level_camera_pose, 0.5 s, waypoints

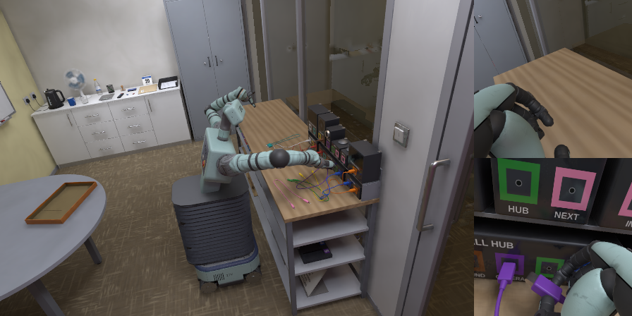R 396 966 1466, 11 81 58, 98 1 -19, 3, tips 15 27 90, 15 49 92, 5 37 53. L 33 771 2102, 52 85 3, 7 0 -100, 15, tips 14 -20 91, 14 -59 92, 6 -36 62. Base. Camera 1013, -7 49 87, 99 13 0
R599742617511581558598501481003t500500500i500500500m500500500 L508693776552585503507500400015t500500500i500500500m500500500 B500500500

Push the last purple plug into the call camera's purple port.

R589724615517575563597499475000t502519490i505480485 Lm500500499
